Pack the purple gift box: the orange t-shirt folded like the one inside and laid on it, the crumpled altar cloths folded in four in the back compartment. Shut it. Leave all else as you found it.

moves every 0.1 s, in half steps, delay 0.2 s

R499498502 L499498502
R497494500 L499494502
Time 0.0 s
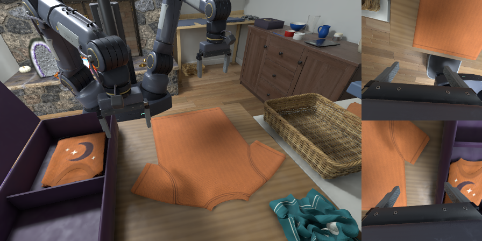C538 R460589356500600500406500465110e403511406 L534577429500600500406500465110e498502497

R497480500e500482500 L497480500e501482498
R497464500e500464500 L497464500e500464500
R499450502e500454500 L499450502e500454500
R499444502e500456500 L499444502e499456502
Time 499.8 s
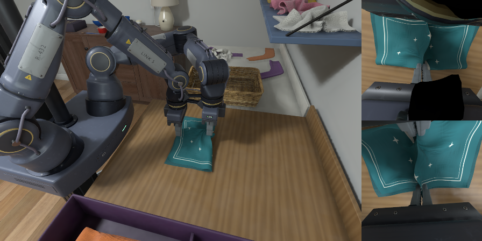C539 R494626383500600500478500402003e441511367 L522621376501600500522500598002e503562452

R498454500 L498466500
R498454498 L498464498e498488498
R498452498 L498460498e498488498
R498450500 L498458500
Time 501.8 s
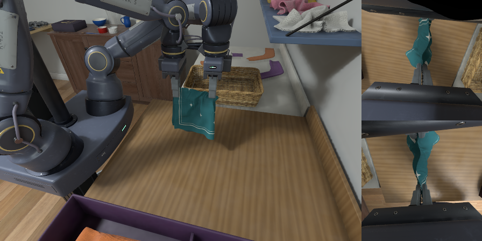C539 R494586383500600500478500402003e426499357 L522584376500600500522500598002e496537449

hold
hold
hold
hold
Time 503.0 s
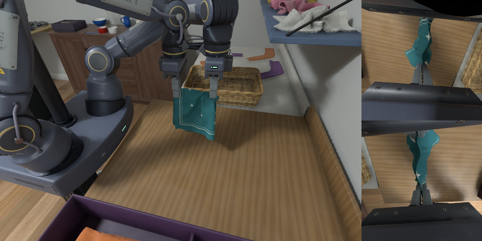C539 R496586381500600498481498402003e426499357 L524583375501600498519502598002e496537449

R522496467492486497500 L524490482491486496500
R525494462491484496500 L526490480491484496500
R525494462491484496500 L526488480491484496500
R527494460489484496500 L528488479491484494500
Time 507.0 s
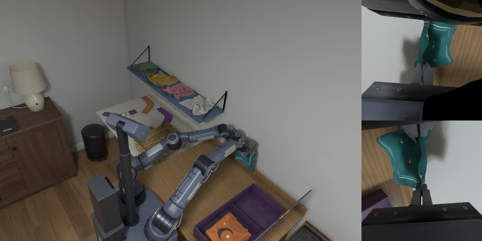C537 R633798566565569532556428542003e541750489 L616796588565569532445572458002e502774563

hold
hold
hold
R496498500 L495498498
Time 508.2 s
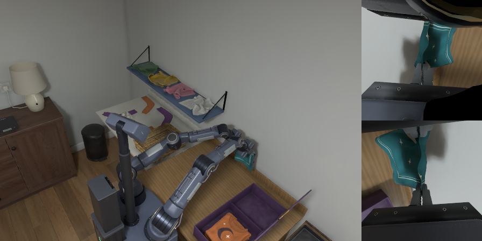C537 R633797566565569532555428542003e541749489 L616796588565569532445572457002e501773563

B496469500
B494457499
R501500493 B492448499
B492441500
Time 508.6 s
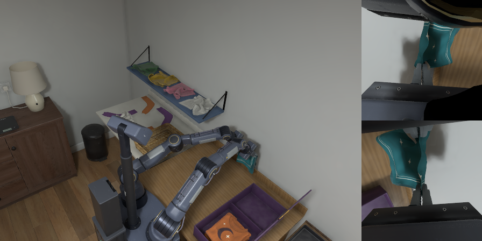C537 R638797556565569532555428542003e547749479 L621796579565569532445572457002e507773553

B491437500
L497500499 B491434499
B491435499
B491437499
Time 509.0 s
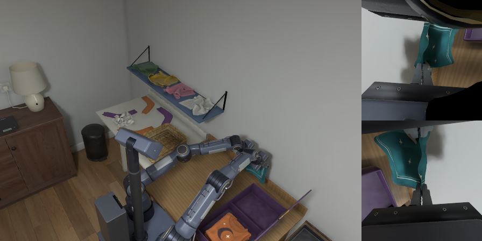C537 R651798533565569532556428541003e559749457 L634796555565569532445572458002e520773531

B492443499
B493450500
B494461500
B496473500
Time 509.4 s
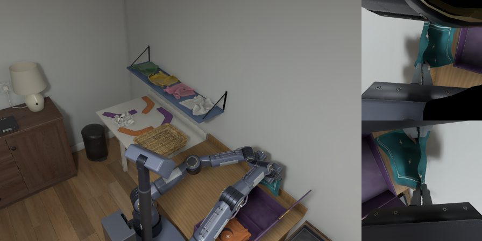C537 R664797511565569532556428541003e571749435 L647796533565569532445572458002e532773509

B498487499
hold
hold
hold
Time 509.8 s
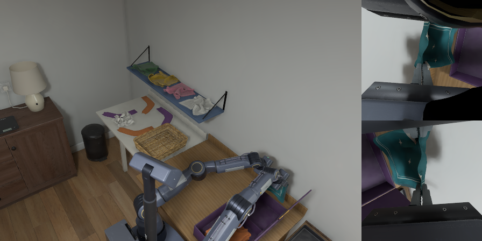C537 R667798505565569532556428541003e575750429 L650796527565569532445572458002e536773503

hold
hold
hold
hold
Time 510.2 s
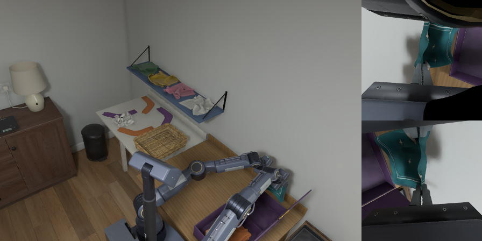C537 R667797505565569532556428541003e575749429 L650796527565569532445572458002e536773503

hold
hold
R502500504501500497500 L502500504501500497500
R506502508503500496500 L506504508504500496500
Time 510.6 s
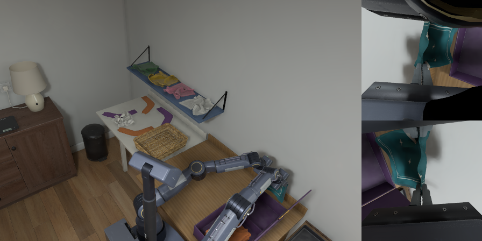C537 R667797505565569532556428541003e575749429 L650796527565569532445572458002e536773503

R511506513505500493500 L508506512505500493500
R513508513505498493500 L511508513505500493500
R512510514506498490500 L510508515506500490500
R513510512506500490500 L510512511506500490500
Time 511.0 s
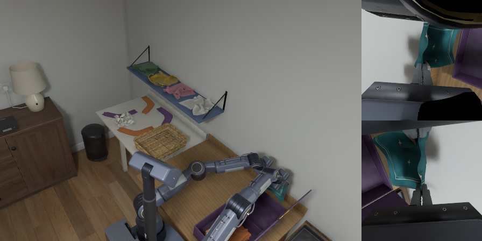C537 R669799507568565534553425540003e575752430 L652797530568565534448575460002e536775503

R509512509506500490500 L507512510506498490500
R505514506506498490500 L505514506507498492500
R504518503 L502518504506500495500
R501518502503500496500 L498520501
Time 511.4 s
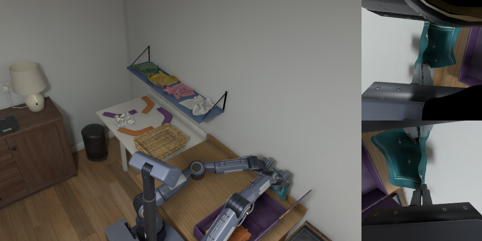C537 R672802509572559537547420536003e575753432 L655800532571559538453580463002e535776506

R500520500 L497520499
R497520499502500499500 L497520499499500498500
R497520499 L497520499501500497500
R497520499 L499520498
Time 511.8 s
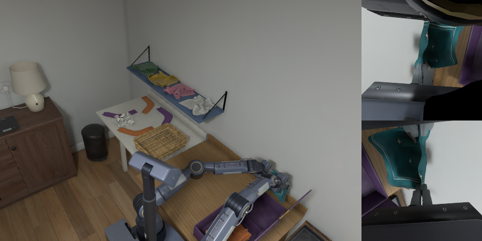C537 R672807510572557538546418535003e575754434 L655805532572558538454581464002e534778508

R497518499 L499518498
R499514498501500497500 L497514499
R497508499 L497506499
R497502499500500500500
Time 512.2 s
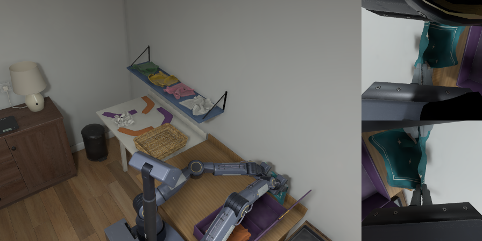C537 R673811510573557539545418535003e575755435 L655809532573557538454582465002e534779509

hold
hold
R497498499
hold
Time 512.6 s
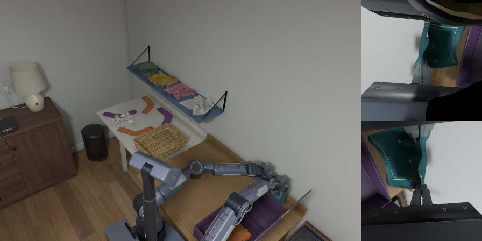C537 R673811510573557538545418535003e575755435 L655809532573557538454582465002e534779509

hold
hold
hold
hold
R495506498498500501500 L495508498498500501500
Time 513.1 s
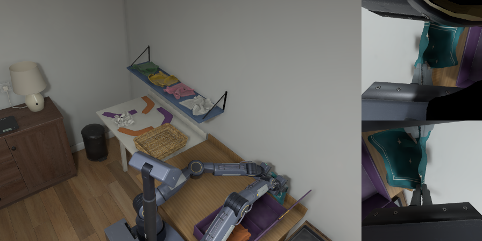C537 R673811510573557538545418535003e575755435 L655809532573557538454582465002e534779509

R492516497497502504500 L492516497497502504500
R489522496496502504500 L489522496496502504500
R489522496494502505500 L488524495494502505500
R488526495492502506500 L487526493494502505500
R487528493492502506500 L486528494492502506500
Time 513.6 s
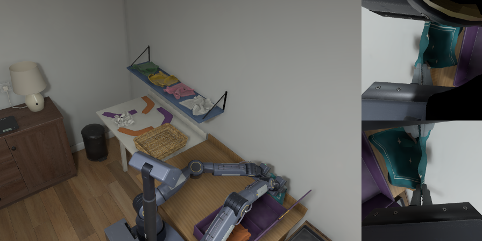C537 R671815510572560536548420537003e575757436 L654813532572560536452580463002e533780511

R484528490492502506500 L483526493492502506500e500518513
R481526489493502508500 L481526489491502509500
R478526487493502508500 L479528484491502509500
R478526482491500509500 L478526482493500508500
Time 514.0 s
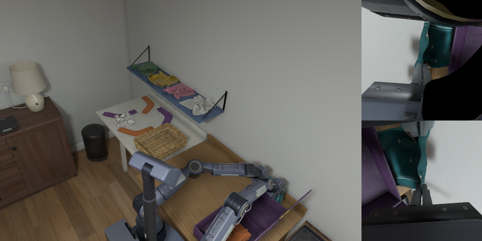C537 R669821508569565531552425540003e575758437 L651819531569565532448575460002e532782513

R474524479492500511500 L474524479494500510500
R473524478492500511500 L471524479492500511500
R470524477492500511500 L469524478492500511500
R470522477492500511500 L469524478492500511500
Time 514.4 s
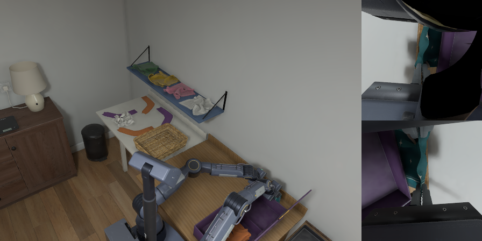C537 R664826505564571527558431544003e575756436 L647825527564571528443569456002e530782516

R470520475494500510500 L470522475492500511500
R470522475493500508500 L470522475493500508500
R469522478493500508500 L470520475493500508500
R470518477493500508500 L470518479493500508500
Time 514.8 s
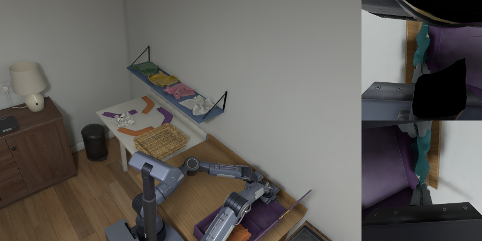C537 R658832500559577524562438548003e574753434 L641830522559577523438562452002e528781518

R470520477494500510500 L470520477494500510500
R471520479494500510500 L471520479494500510500e496510509
R474520479493500508500 L474522479493500508500
R475520481495500507500 L475522481495500507500
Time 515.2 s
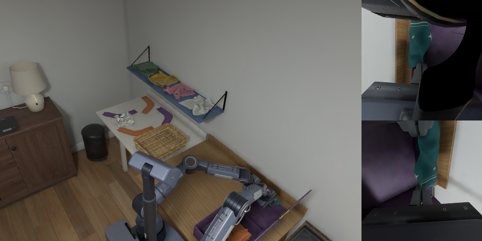C537 R652836496554582520566444550003e573751433 L635834518554582520434556449002e526780520

R476520483495500507500 L477520480495500507500
R479520484496500506500 L478518482495500507500
R479520486496500504500 L479518486496500504500
R482516487496500504500 L482518487496500504500
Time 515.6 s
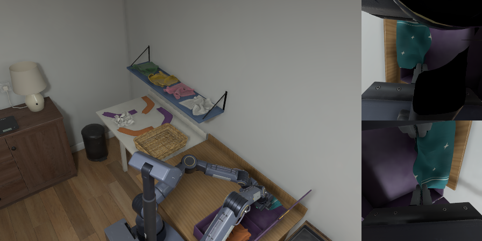C537 R647841492550585516569450553003e573750432 L630839514549585516431550447002e525781522

R485514487496500504500 L485514487496500504500
R487512488497500504500 L487512488497500504500
R492508493 L492506493
hold
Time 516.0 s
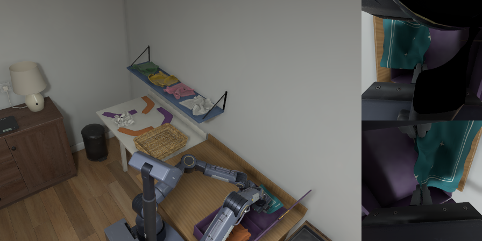C537 R644844489547587514570454554003e573750432 L627843512547587514430546446002e524781523

L497498499
R497498499
hold
R494500496498500501500 L496502496498500501500
R492504493 L493504495
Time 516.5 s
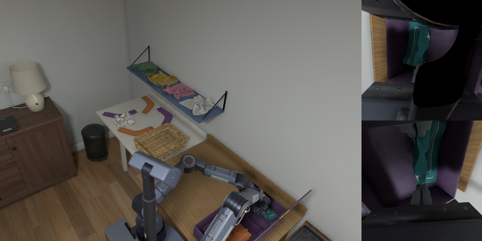C537 R643845489546588514571454554003e572750432 L626844511546588514430546446002e524781523

R491506491499500503500 L492506493
R492506493 L492504493499500503500
R492506493 L489506492
R490506494498500501500 L489506492
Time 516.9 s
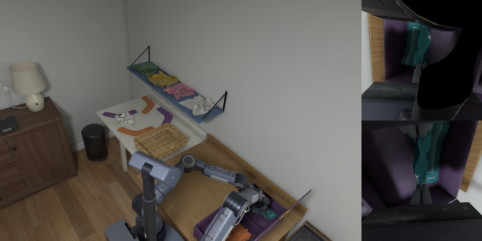C537 R642846488545588513571456555003e572750432 L625845510546588513429545445002e523781523

R489504492 L490506494
R491506491499500503500 L492506493498500501500
R492506493 L492506493
R492506493498500501500 L490506494499500503500
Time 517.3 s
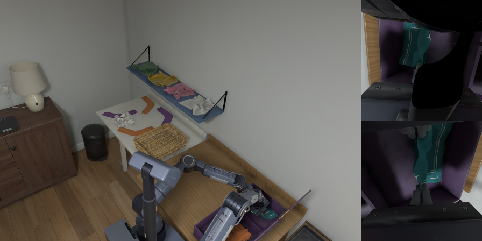C537 R640848487545589512571457555003e572750432 L623846509545589513429544445002e523781524

R490506494498500501500 L490506494499500503500
R489506492 L490506494
R492506493499500503500 L492506493498500501500
R492504493 L492506493
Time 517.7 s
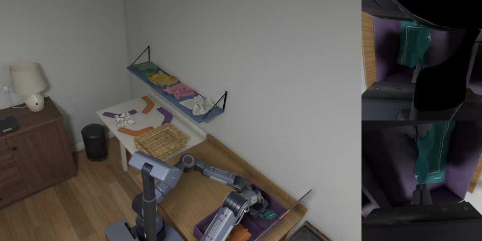C537 R639850485543589511572458555003e572749432 L622848508543589511428542444002e522781524

R492506493 L492506493499502503500e500514504
R490506494498500501500 L492506493e500514504
R492506493 L492506493498500501500e499506503
R492508493 L492506493
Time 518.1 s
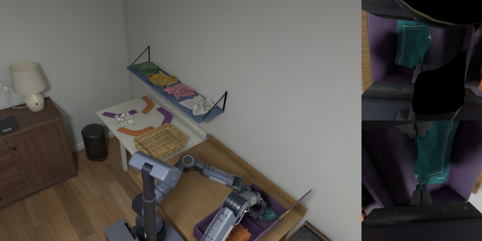C537 R637851484542590511572459555003e572749432 L620850507542590511427541445002e522783525

R492508493 L490506494498500501500
R490506494499500503500 L490506494
R490506494 L492508493
R492506493 L492508493501500502500
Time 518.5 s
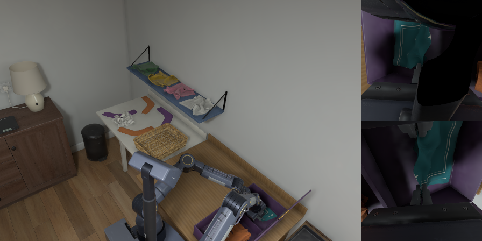C537 R636853483542590510573460556003e571749432 L619851506542590509427540444002e521783525

R492508493498500501500 L492508493499500503500
R493506495 L493506495
R491508496 L493506495
R490508494 L490506494
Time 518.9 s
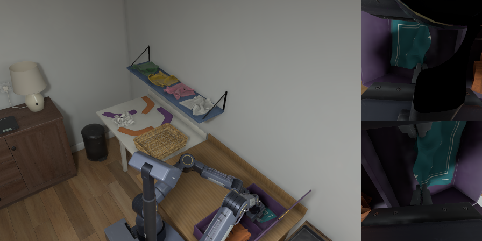C537 R635855482541591509573462556003e571749432 L617853504541591509427538444002e521783526

R492508493498500501500 L490506494498500501500
R492506493 L493508495
R493506495499498503500 L495506494
hold
